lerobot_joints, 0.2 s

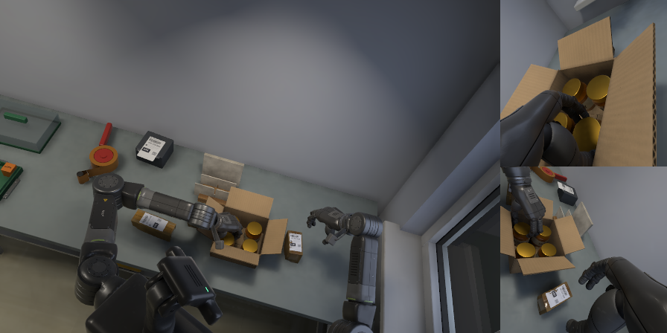R joints 92 32 -60 67 96 -84 -33, 597 -159 260, 0 0 -100, 39 92 0, 55, tips 15 12 125, 24 82 126, 6 82 126, -10 40 66, -21 39 59. L joints 77 45 -79 118 51 -68 48, 471 98 89, 0 0 -100, -89 46 0, 47, tips 16 -16 124, 24 -78 125, 6 -78 125, -10 -43 56, -22 -42 51. Torso joints 244. Base. Camera -179 -203 1387, 58 25 -77, 57 -81 16
{"right_j1.pos": 91.5, "right_j2.pos": 32.5, "right_j3.pos": -59.7, "right_j4.pos": 67.0, "right_j5.pos": 96.5, "right_j6.pos": -84.1, "right_j7.pos": -33.0, "right_grip.pos": 57, "right_thumb_x.pos": 15.0, "right_thumb_y.pos": 11.7, "right_thumb_z.pos": 124.6, "right_index_x.pos": 23.7, "right_index_y.pos": 82.1, "right_index_z.pos": 125.6, "right_middle_x.pos": 6.0, "right_middle_y.pos": 81.6, "right_middle_z.pos": 125.6, "right_ring_x.pos": -9.9, "right_ring_y.pos": 39.9, "right_ring_z.pos": 65.9, "right_little_x.pos": -21.5, "right_little_y.pos": 39.0, "right_little_z.pos": 59.2, "left_j1.pos": 76.7, "left_j2.pos": 44.8, "left_j3.pos": -79.1, "left_j4.pos": 118.1, "left_j5.pos": 50.8, "left_j6.pos": -68.0, "left_j7.pos": 48.4, "left_grip.pos": 49, "left_thumb_x.pos": 15.7, "left_thumb_y.pos": -15.9, "left_thumb_z.pos": 124.4, "left_index_x.pos": 23.7, "left_index_y.pos": -78.2, "left_index_z.pos": 125.4, "left_middle_x.pos": 6.2, "left_middle_y.pos": -78.3, "left_middle_z.pos": 125.4, "left_ring_x.pos": -10.2, "left_ring_y.pos": -42.8, "left_ring_z.pos": 56.3, "left_little_x.pos": -21.6, "left_little_y.pos": -41.5, "left_little_z.pos": 51.2, "t1.pos": 243.8, "forward.pos": 0.0, "left.pos": 0.0, "turn_left.pos": 0.0}

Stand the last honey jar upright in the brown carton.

{"right_j1.pos": 91.6, "right_j2.pos": 32.4, "right_j3.pos": -59.7, "right_j4.pos": 66.9, "right_j5.pos": 96.4, "right_j6.pos": -84.2, "right_j7.pos": -33.1, "right_grip.pos": 58, "right_thumb_x.pos": 15.0, "right_thumb_y.pos": 12.0, "right_thumb_z.pos": 124.6, "right_index_x.pos": 23.6, "right_index_y.pos": 82.6, "right_index_z.pos": 125.6, "right_middle_x.pos": 6.0, "right_middle_y.pos": 81.5, "right_middle_z.pos": 125.6, "right_ring_x.pos": -10.0, "right_ring_y.pos": 39.8, "right_ring_z.pos": 65.9, "right_little_x.pos": -21.4, "right_little_y.pos": 39.2, "right_little_z.pos": 58.7, "left_j1.pos": 76.7, "left_j2.pos": 44.8, "left_j3.pos": -79.2, "left_j4.pos": 118.0, "left_j5.pos": 50.9, "left_j6.pos": -67.9, "left_j7.pos": 48.3, "left_grip.pos": 35, "left_thumb_x.pos": 15.7, "left_thumb_y.pos": -16.8, "left_thumb_z.pos": 124.4, "left_index_x.pos": 23.7, "left_index_y.pos": -78.1, "left_index_z.pos": 126.4, "left_middle_x.pos": 6.2, "left_middle_y.pos": -77.3, "left_middle_z.pos": 125.4, "left_ring_x.pos": -10.6, "left_ring_y.pos": -42.4, "left_ring_z.pos": 55.7, "left_little_x.pos": -21.2, "left_little_y.pos": -41.5, "left_little_z.pos": 51.2, "t1.pos": 243.6, "forward.pos": 0.0, "left.pos": 0.1, "turn_left.pos": 0.0}
